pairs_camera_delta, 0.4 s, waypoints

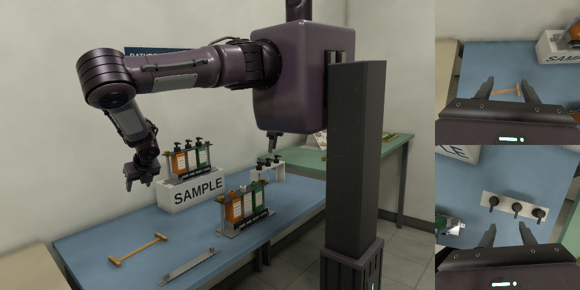R 281 17 1459, -6 93 36, 46 -29 84, 50. L -280 143 1007, -32 65 69, 82 -18 55, 60. Base. Camera 589, -7 -97 -22

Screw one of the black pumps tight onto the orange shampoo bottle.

R: position x=-71 y=+28 z=+9 rotation rx=-7.9 ry=-12.0 rz=-11.1 | L: position x=-1 y=+0 z=+0 | base forward=+0 left=+0 turn_left=+0.0
